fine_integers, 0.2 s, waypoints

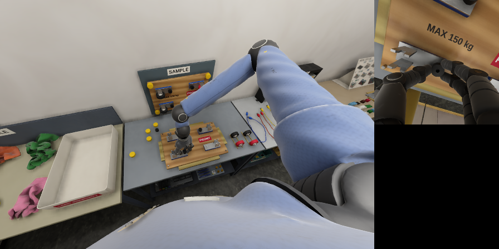R 508 -83 64, 1 0 -100, 38 -93 1, 17, tips 0 -21 176, 15 18 177, -15 19 177. Camera 131 -21 864, 59 -13 -79, -22 -98 0
50833,-8261,6429,30789,6021,96,1657,0,-2063,17585,1517,1820,17711,-1517,1868,17738

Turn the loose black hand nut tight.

50846,-8270,6509,30772,-6456,203,157,0,-465,16938,1517,703,17295,-1517,625,17359
